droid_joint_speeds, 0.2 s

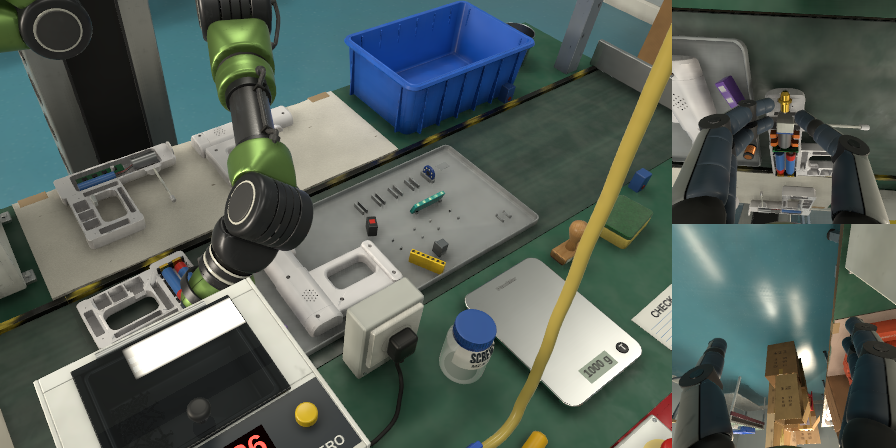R joints 92 -28 144 -42 -99 -91, -5 -462 939, -4 -30 -95, 99 -14 0, 126, tips 0 -75 146, 12 74 147, -12 74 147. L joints -22 37 46 39 -78 105, 596 -63 802, -12 4 -99, -5 -100 -3, 22, tips 0 21 145, 12 -19 146, -12 -19 147. Torso joints 644. Base. Camera 1018 -201 1469, -55 41 -72, 57 82 4

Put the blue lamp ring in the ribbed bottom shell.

[0.00, 0.00, 0.00, 0.00, 0.00, 0.00, 0.00, 0.000, 0.000, 0.000, 0.000, 0.000, 0.000, 0.000, 0.000, 0.000, 0.00, -0.01, 0.02, 0.00, -0.01, 0.01, 0.83, 0.000, 0.000, 0.000, 0.000, 0.000, 0.000, 0.000, 0.000, 0.000, 0.000, 0.000, 0.000, 0.00]
